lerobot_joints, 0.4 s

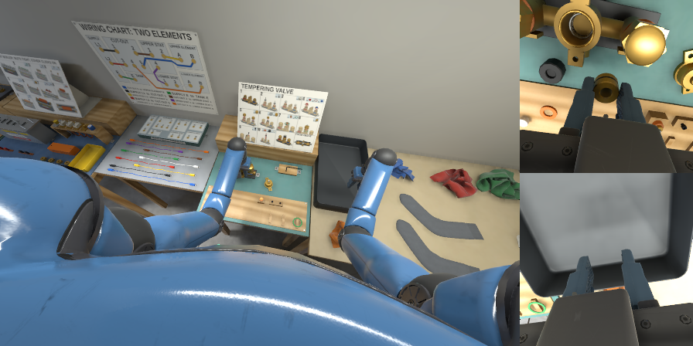R joints 18 20 87 0 -107 -18, 530 -361 141, 0 0 -100, 0 -100 0, 36. L joints -3 14 86 0 -101 3, 523 188 92, 0 -1 -100, 0 -100 1, 29. Torso joints 758. Base. Head 11 60. Camera 96 12 882, 49 9 -87, 19 -98 0
{"right_j1.pos": 17.9, "right_j2.pos": 19.9, "right_j3.pos": 86.9, "right_j4.pos": 0.0, "right_j5.pos": -106.9, "right_j6.pos": -17.8, "right_grip.pos": 38, "left_j1.pos": -3.4, "left_j2.pos": 14.2, "left_j3.pos": 86.3, "left_j4.pos": 0.4, "left_j5.pos": -100.6, "left_j6.pos": 3.5, "left_grip.pos": 31, "t1.pos": 758.2, "forward.pos": 0.0, "left.pos": 0.0, "turn_left.pos": 0.0, "pan.pos": 10.8, "tilt.pos": 60.2}

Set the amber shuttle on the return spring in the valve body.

{"right_j1.pos": 17.9, "right_j2.pos": 19.8, "right_j3.pos": 87.0, "right_j4.pos": 0.0, "right_j5.pos": -107.0, "right_j6.pos": -17.9, "right_grip.pos": 38, "left_j1.pos": 1.2, "left_j2.pos": 22.9, "left_j3.pos": 75.1, "left_j4.pos": 0.2, "left_j5.pos": -98.0, "left_j6.pos": -1.2, "left_grip.pos": 27, "t1.pos": 758.2, "forward.pos": -0.1, "left.pos": 0.0, "turn_left.pos": 0.0, "pan.pos": 10.7, "tilt.pos": 60.2}
